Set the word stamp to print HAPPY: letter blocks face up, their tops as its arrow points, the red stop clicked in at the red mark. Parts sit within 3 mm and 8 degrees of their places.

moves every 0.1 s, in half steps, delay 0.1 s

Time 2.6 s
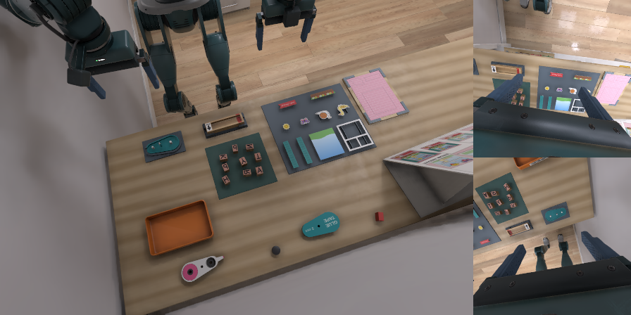C569 R434611335500600500402500480110e381587378 L523626382500600499598500520110e559599443

hold
B500501498
B501504494
B502508489
B503513483
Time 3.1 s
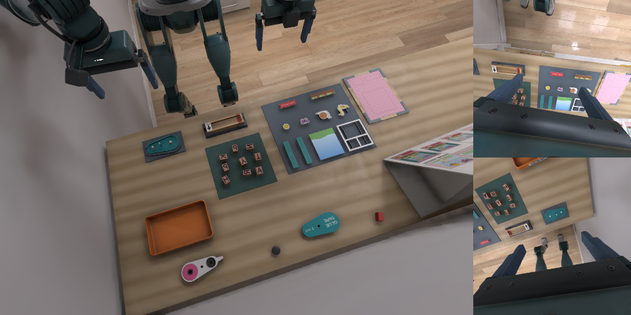C569 R433610335500600500402500482110e381587379 L523625381500600499598500518110e559599442

B504517477
B504520471
B505524467
B506527463
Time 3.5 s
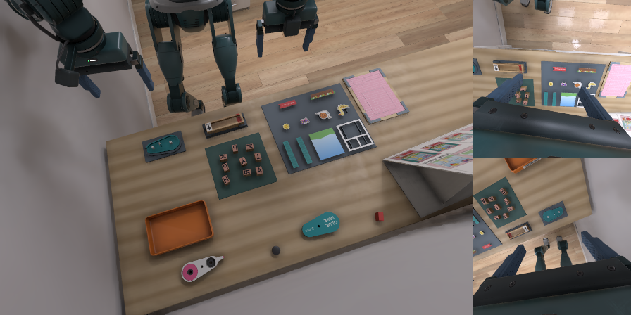C569 R430611335500600500401500489110e381587382 L523626374500600499599500511110e563599433

B508529459
B508532455
B508534452
B509536449
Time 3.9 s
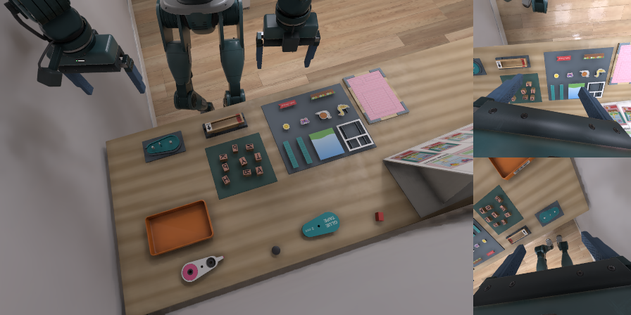C569 R426611335500600500400500500110e383587388 L523626364500600499600500500110e570599417

B509536449
B510537448
B510537448
B509536448
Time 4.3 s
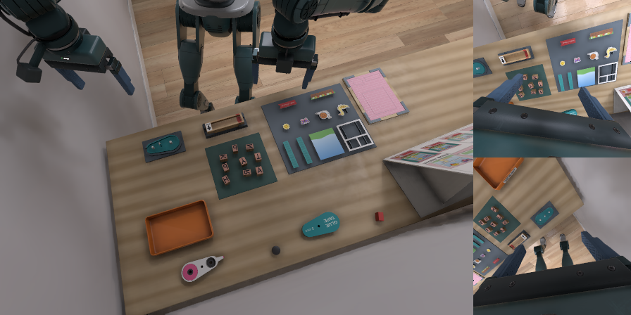C569 R420610336500600500401500516110e386587396 L520626350500600499599500484110e575599394

B509536449
B509535451
B508533453
B507530457
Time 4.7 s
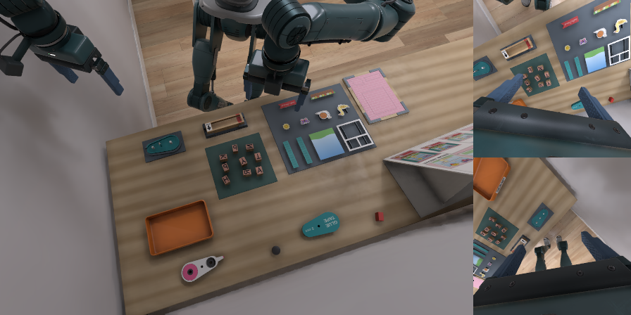C569 R414610339500600500405500531110e390587403 L515626336500600499595500469110e576599371

B507528460
B506526464
B505522469
B504519473
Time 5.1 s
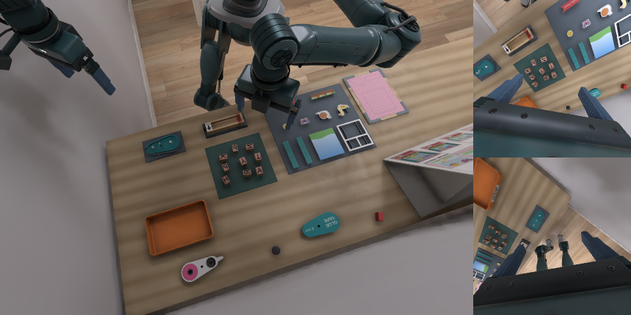C569 R409611341500600500410500544110e393587408 L509626325500600500590500456110e574599354

B504516478
B503512484
B501507491
B500502496
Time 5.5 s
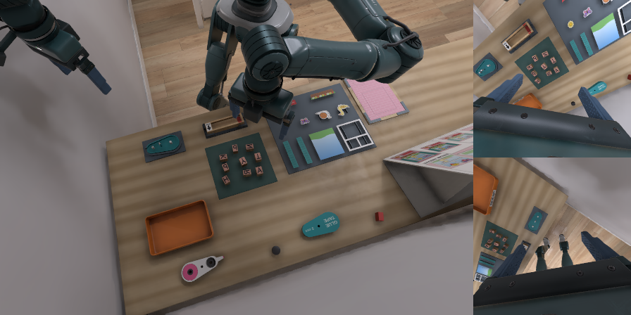C569 R407611343500600500413500549110e396587410 L506626320500600499587500451110e573599344

hold
hold
hold
hold
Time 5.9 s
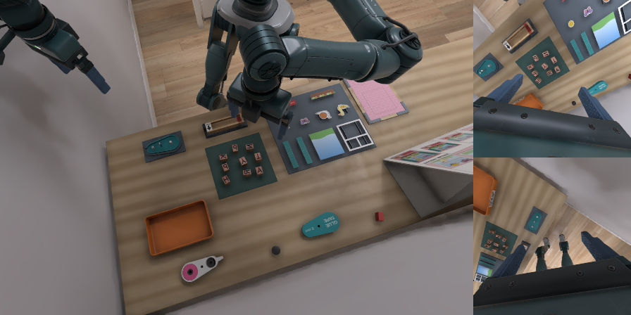C569 R407611343500600500413500550110e396587411 L506626320500600499587500450110e572599343

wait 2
L497502499500496500460
L497506497500486500460e497490499
L489514493500466500460e499478498
L483522486500446500460e497470497
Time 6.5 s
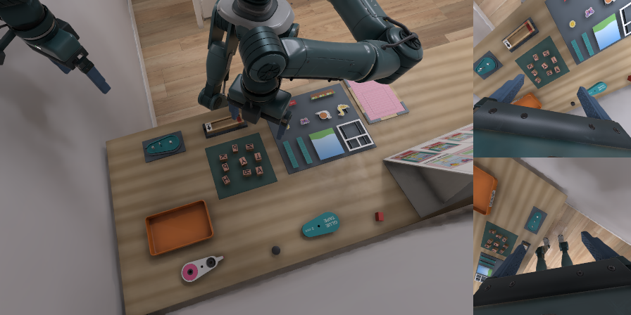C569 R407610343500600500413500550110e396586411 L505626320500600500589500455101e572598343

L477536480500426500460e490478495
L472544477500412500460
L472550477500406500460
L472552477500406500500
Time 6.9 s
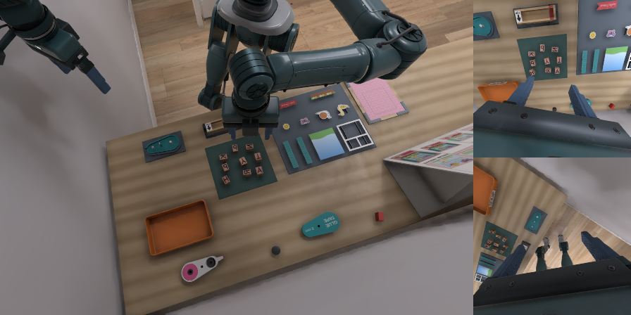C569 R407611343500600500413500550110e396587411 L500633316500600500600500506065e569594342

L469554476498404501500
L469552476498404501500
L470554478500404500500
L472552477500404500500
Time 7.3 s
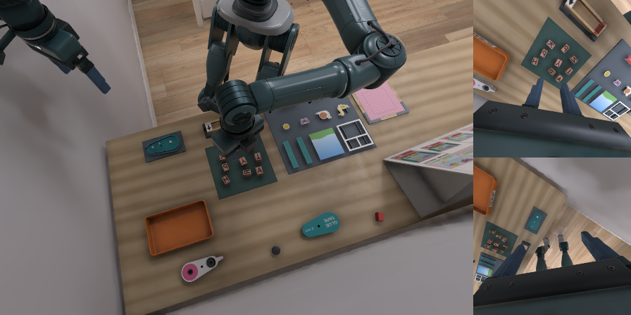C569 R407610343500600500413500550110e396587411 L494645311500600500570500571034e563599340

L471552475497404499500
L469552476497404499500
L470554478498408501500
L474552479498414501500
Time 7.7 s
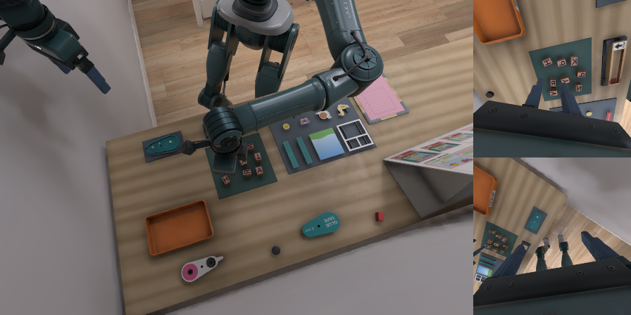C569 R407610343500600500413500550110e396587411 L487657306501600500505500600034e554605339

L480552483498430501500
L484548490498452501500
L492540494500474500500
L497532497
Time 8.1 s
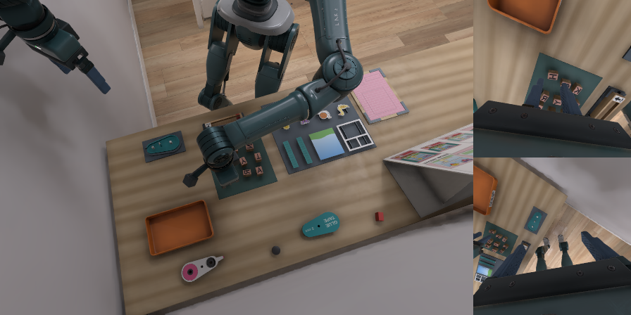C569 R407611343500600500413500550110e396587411 L482668302500600500454500589034e548610339

L500520500
L501510502
hold
L500500500
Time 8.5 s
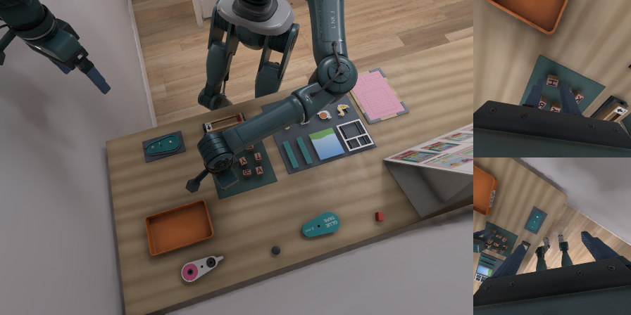C569 R407611343500600500413500550110e396587411 L482673302500600500450500587034e547612340

hold
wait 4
L498504501
L498512501500498500500
L498522501
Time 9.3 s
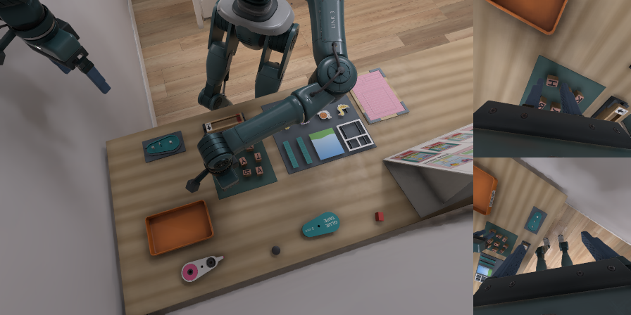C569 R407610343500600500413500550110e396587411 L482674302500600500450500587034e547612340

L498526501
L500522500
L500514500
L500508500
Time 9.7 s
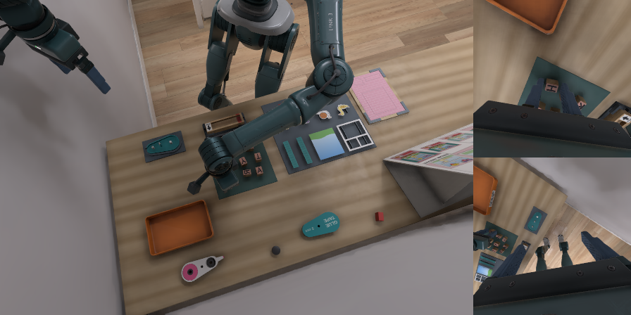C569 R407611343500600500413500550110e396587411 L482679302500600500450500586034e546614340

hold
hold
L500498500498500501481
hold
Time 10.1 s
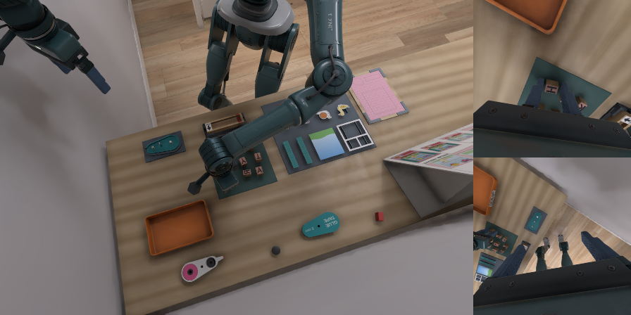C569 R407611343500600500413500550110e396587411 L482679302500600500450500586034e545615340

hold
hold
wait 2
L500494500
L500486500
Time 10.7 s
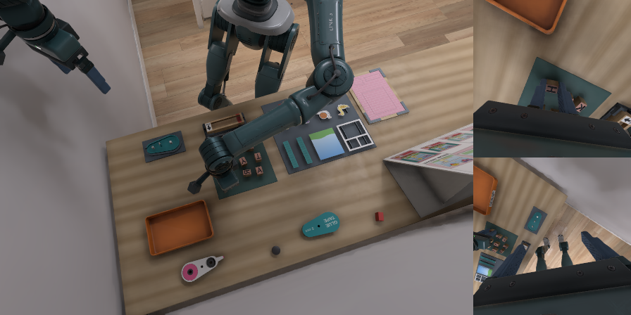C569 R407611343500600500413500550110e396587411 L482679302500600499450500586023e546615340

L500472500
L499462504
L497464518502502499500
L493472538502506499500
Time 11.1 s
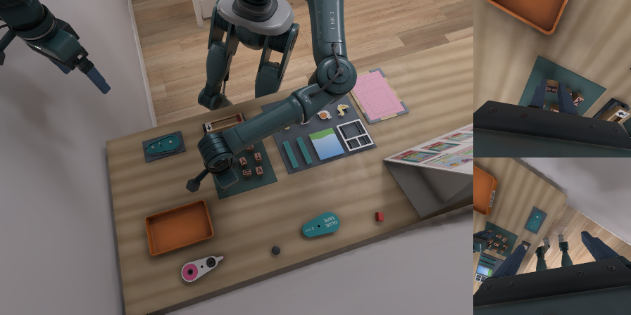C569 R407611343500600500413500550110e396587411 L482674302500600499450501586023e547613340

L486486569500510500500
L482496598500514500500
L480500615502516499500
L479500620502516499500
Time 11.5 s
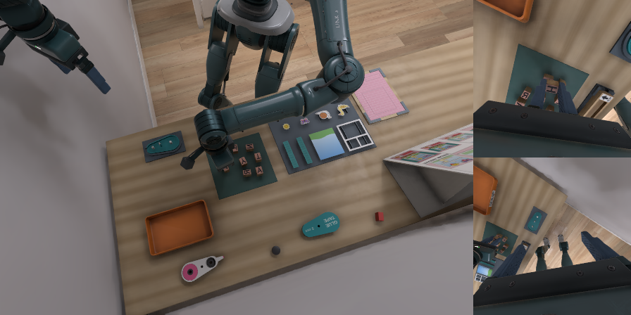C569 R407611343500600500413500550110e396587411 L479670317500600499456501590023e551612340

L478502618502516499500
L481502607502516499500
L486504582503512501500
L491506553503506501500
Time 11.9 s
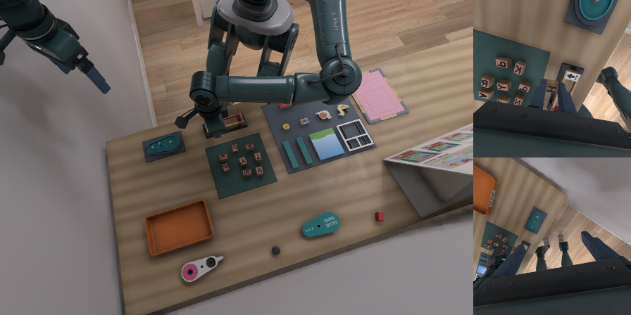C569 R407610343500600500413500550110e396587411 L474670342500600499468501595023e550615341

L496508526502504499500
L499508509
L498506501500500500500
hold
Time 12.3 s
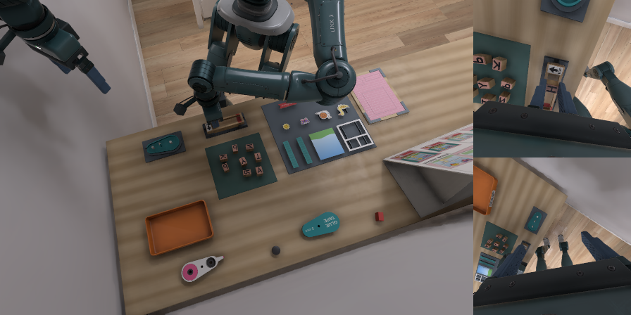C569 R407611343500600500413500550110e396587411 L473671349500600500471500596023e548617341

L500500500
hold
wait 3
L496500499
L493500498
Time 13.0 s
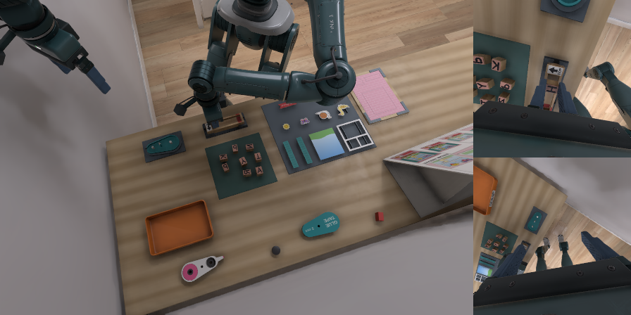C569 R407610343500600500413500550110e396587411 L473672349500600500471500596023e548617341

L494502500
L496506499
L498512501
L498514501
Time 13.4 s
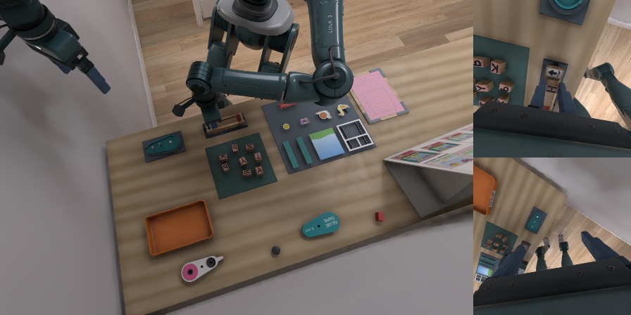C569 R407610343500600500413500550110e396587411 L472673349500600500471500596023e547617341

L498514501
L497514499
L497510499
L497506499
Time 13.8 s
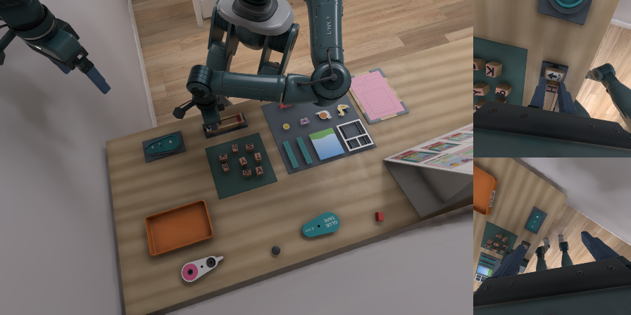C569 R407610343500600500413500550110e396587411 L471676349500600500471500596023e547618342

hold
hold
L498502501500500500514
L498502501500500500511
L500502500
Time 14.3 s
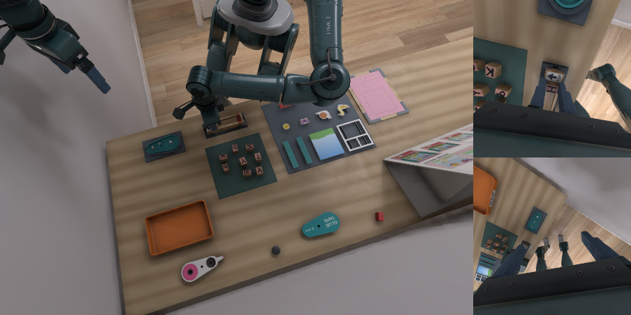C569 R407610343500600500413500550110e396587411 L471676349500600500471500596025e546619342

hold
hold
L500494500
L500488500
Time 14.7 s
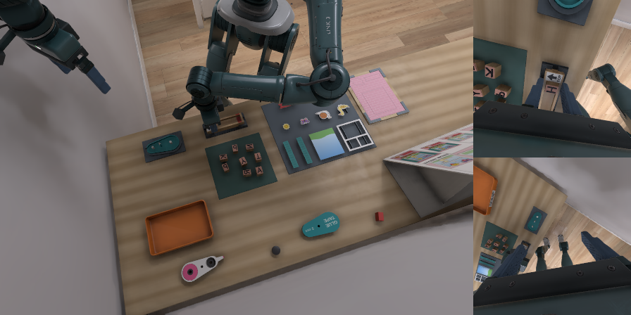C569 R407610343500600500413500550110e396587411 L471676349500600500471500596034e546619342

L501480497
L505478494
L517484480
L534490462500502500500
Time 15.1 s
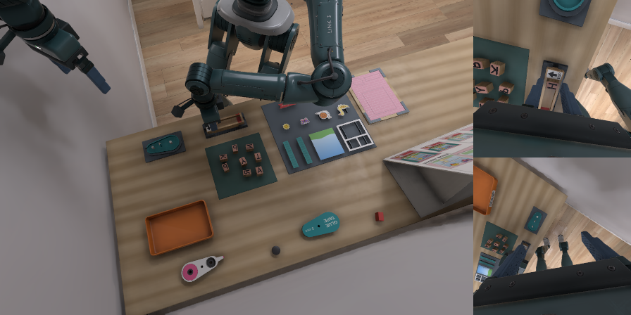C569 R407610343500600500413500550110e396587411 L471672348500600500471500596034e547617341

L555496441500504500500
L570500423500504500500e570474503
L581500412500506500500
L585500409500506500500
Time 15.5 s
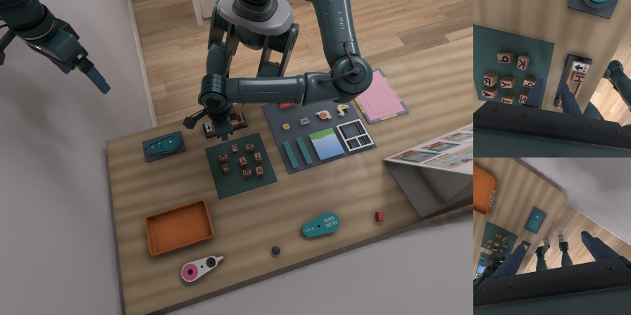C569 R407610343500600500413500550110e396587411 L483671336500600500473500596034e558613341

L585500409500504500500
L580502414500504500500
L564502430500504500500
L547504450500504500500
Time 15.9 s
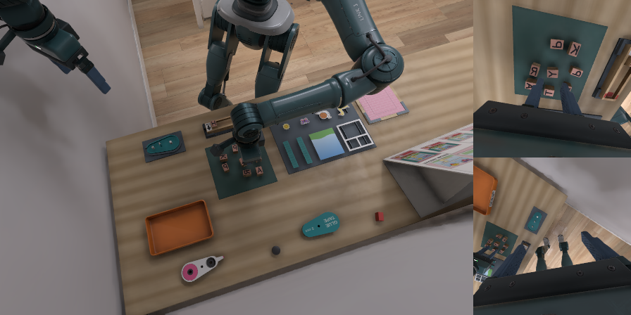C569 R407611343500600500413500550110e396587411 L501671317500600500477500597034e571609344

L527508473
L509510489
L501508497
L500504500
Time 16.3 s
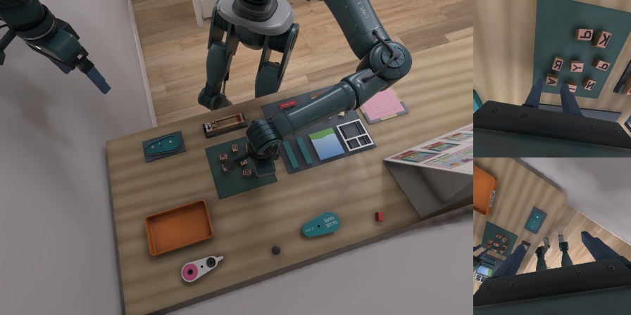C569 R407610343500600500413500550110e396587411 L508673309500600501478499598034e574609345

hold
hold
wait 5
L500506500
L501512502
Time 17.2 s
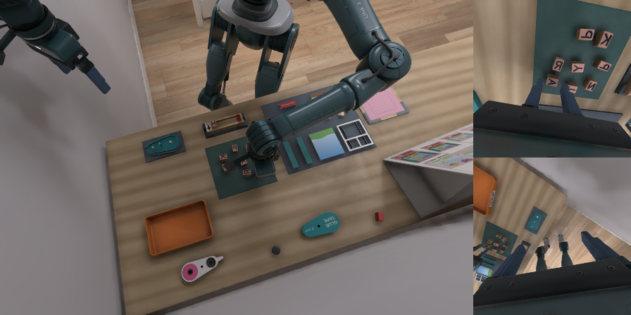C569 R407610343500600500413500550110e396587411 L508673309500600500478500598034e573609345

L501520502500498500500
L500526500
L500524500
L500514500
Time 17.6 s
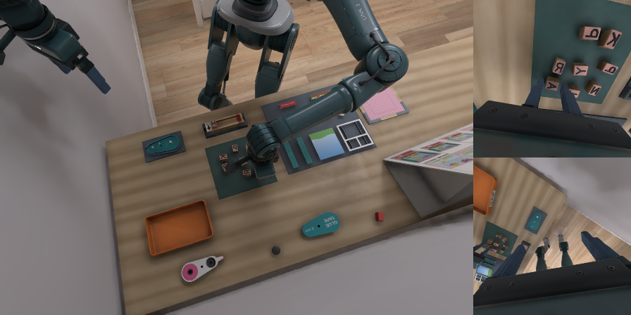C569 R407610343500600500413500550110e396587411 L508678309500600500477500597034e573611345

L500506500
L500502500
hold
L500500500500500500480
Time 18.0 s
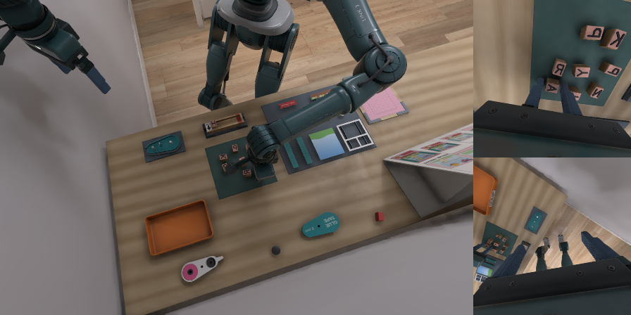C569 R407610343500600500413500550110e396587411 L508679309500600500477500597034e573612345

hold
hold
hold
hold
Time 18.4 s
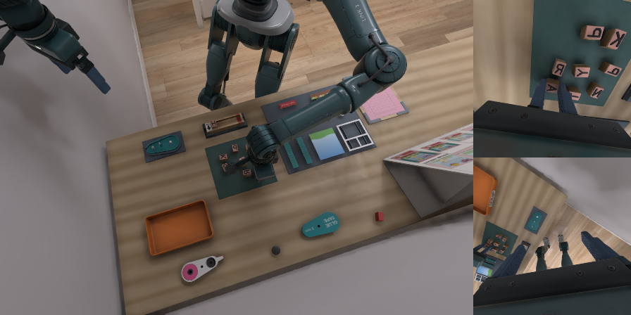C569 R407610343500600500413500550110e396587411 L508679309500600500477500597023e573612345

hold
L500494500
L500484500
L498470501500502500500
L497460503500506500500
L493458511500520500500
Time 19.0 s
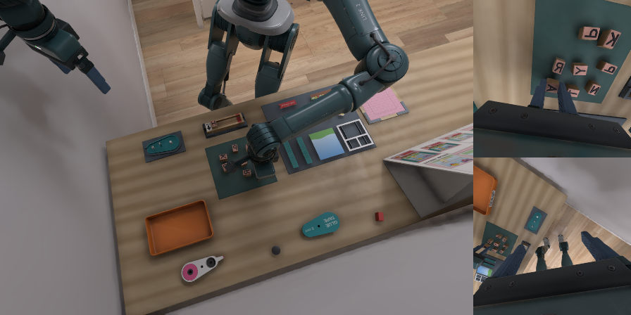C569 R407611343500600500413500550110e396587411 L508676309500600500478500598023e573610345

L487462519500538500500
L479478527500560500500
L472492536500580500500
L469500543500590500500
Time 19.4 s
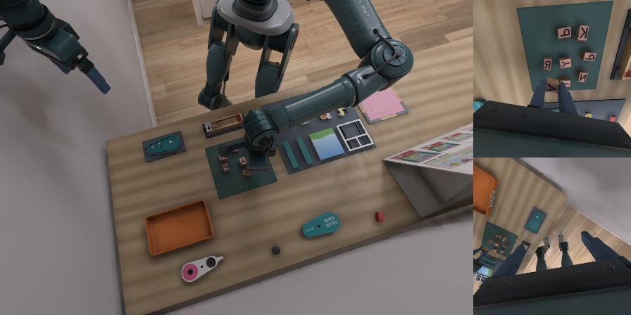C569 R407610343500600500413500550110e396587411 L505668313500600500507500600024e573608345

L468500546500594500500
L468500546502594499500
L468500546502596499500e481494491
L466500544503596501500
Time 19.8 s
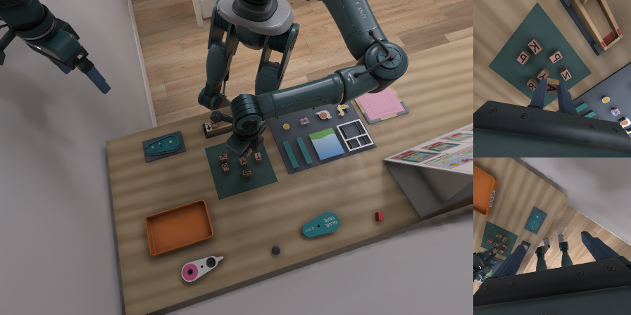C569 R407610343500600500413500550110e396587411 L498668323500600500570500572023e570608344

L466500544501596502500
L468500546501596502500
L468500546500596500500
L468500544500594500500
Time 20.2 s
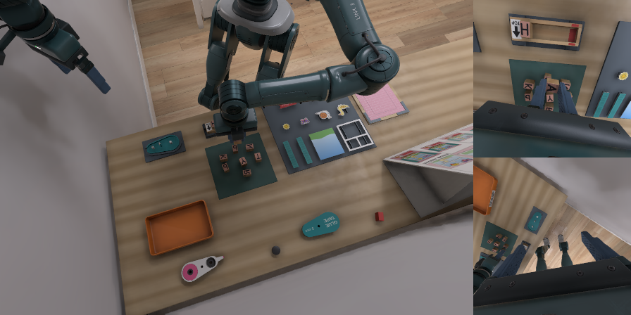C569 R407611343500600500413500550110e396587411 L492668332500600500599500515023e566608342

L468500546500596500500
L468500546500596500500
L468500544502592499500
L470500539503586501500
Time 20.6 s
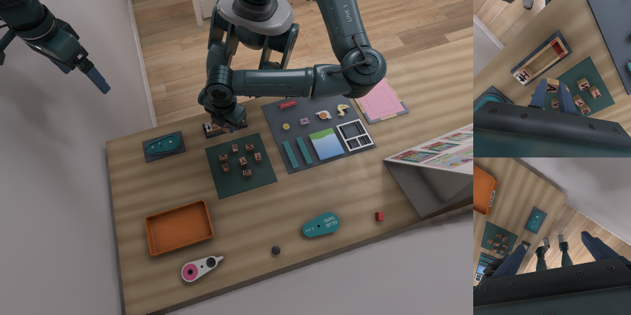C569 R407610343500600500413500550110e396587411 L484668343500600500579500438023e559608340

L477502532501572502500
L482508524500552500500
L490514514500530500500
L495520506500512500500
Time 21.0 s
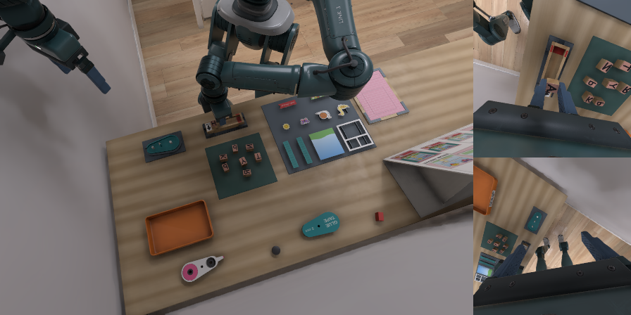C569 R407610343500600500413500550110e396587411 L478669350500600500535500406023e552608339

L501520502
L500512500
L500504500
hold
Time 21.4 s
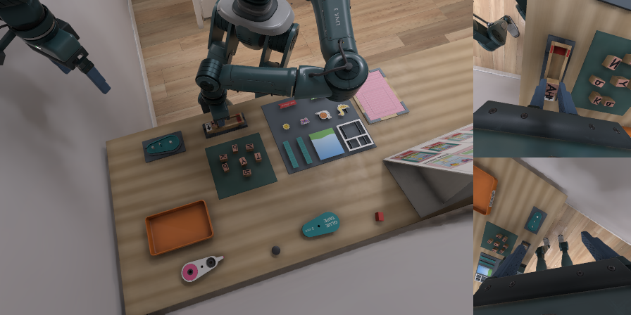C569 R407610343500600500413500550110e396587411 L478672351500600500530500405023e552610340

hold
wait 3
L498500501500502500500
L497500499
L497502499
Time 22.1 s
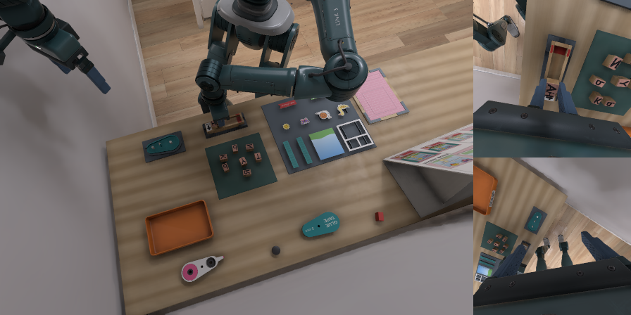C569 R407610343500600500413500550110e396587411 L477673351500600500529500404023e552610340

L497504499501500502500
L498508501
L500512500
L500512500
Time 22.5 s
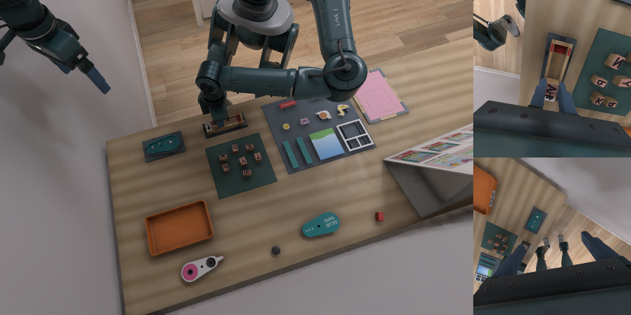C569 R407610343500600500413500550110e396587411 L477674351499600500529501404023e552610340

L497510499
L496506499
L496504499
hold
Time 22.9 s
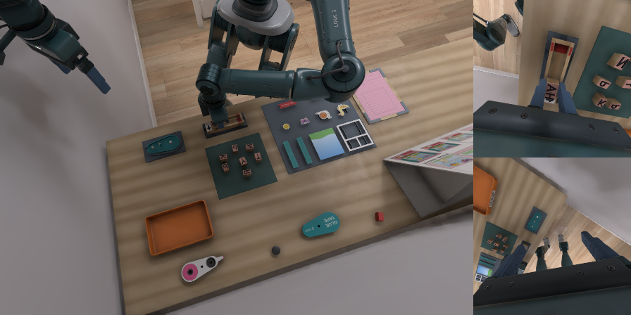C569 R407610343500600500413500550110e396587411 L476676351499600500529501404023e551611340

hold
L499502498500500500515
L499502498500500500511
hold
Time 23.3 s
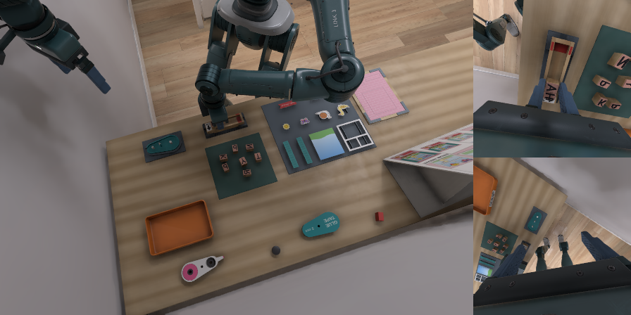C569 R407611343500600500413500550110e396587411 L476676350499600500529500404032e551611340

hold
L501496502
L500492500e501490497
L500484500e499484496
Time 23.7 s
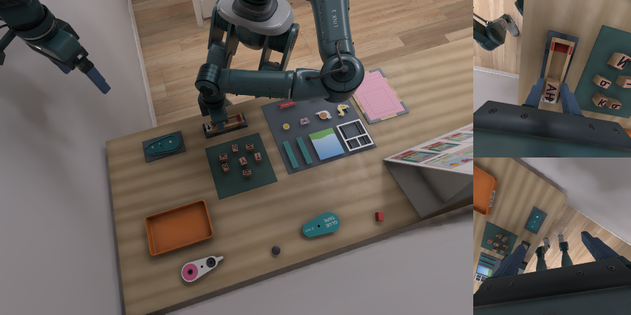C569 R407611343500600500413500550110e396587411 L476676351499600500529501404034e551611340

L500478500500498500500
L501480497500488500500
L504488492500472500500
L508494487500450500500
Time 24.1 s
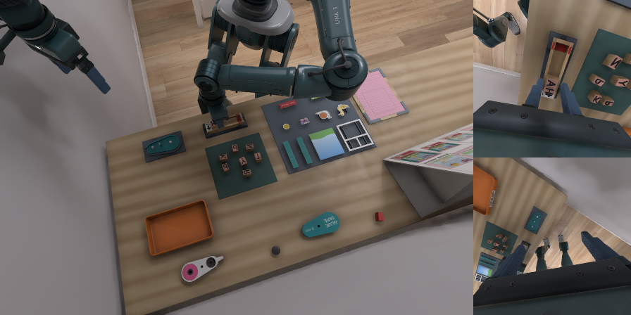C569 R407611343500600500413500550110e396587411 L477672350499600500536500407034e551609339

L510498480499428498500
L511500476499414498500
L513500475500406500500
L514500477500406500500
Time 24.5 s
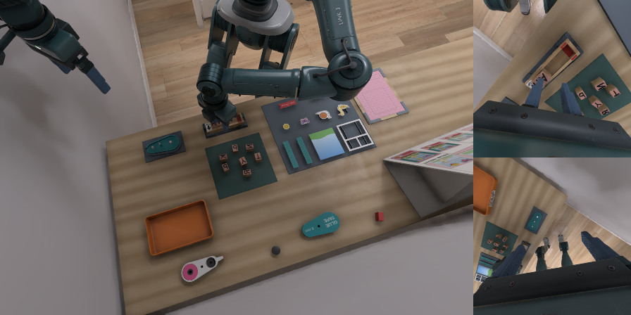C569 R407611343500600500413500550110e396587411 L479671346500600500580500440034e553609340

L516502476499404498500
L515500474499404498500
L513500475500406500500
L513500475498404501500
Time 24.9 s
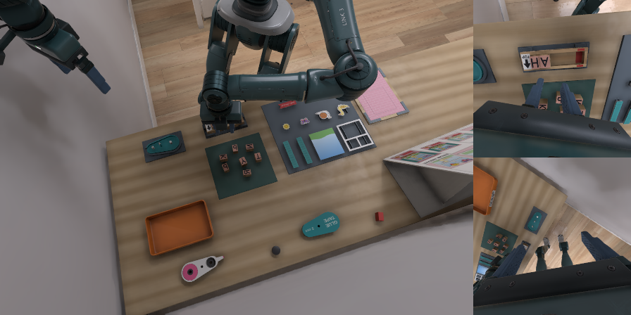C569 R407610343500600500413500550110e396587411 L482671340500600500600500509034e557611341

L513500475498402501500
L514500477500404500500
L514502477500404500500
L513500475500406500500
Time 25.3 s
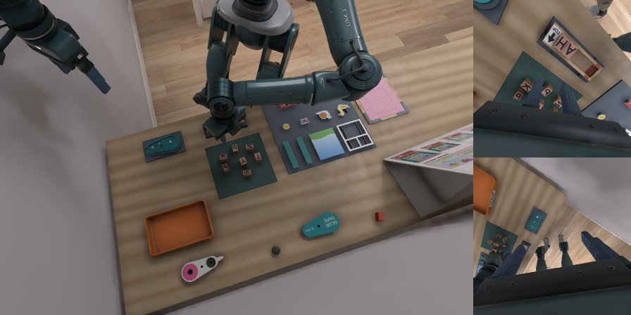C569 R407610343500600500413500550110e396587411 L485671335500600500568500574034e560613342

L515500474499406498500
L512500479499414498500
L509502482500426500500
L507504487500448500500
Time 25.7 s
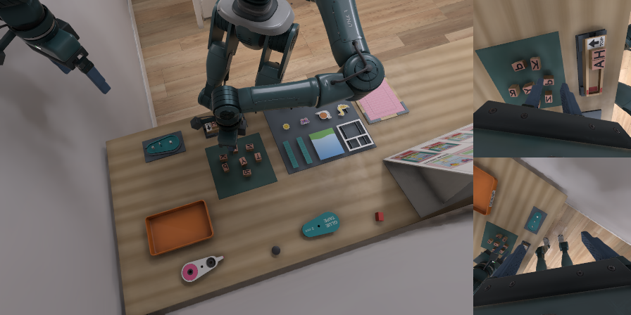C569 R407611343500600500413500550110e396587411 L488671330500600500506500600034e562614342

L504508492500472500500
L501510497498488501500
L501508497
hold
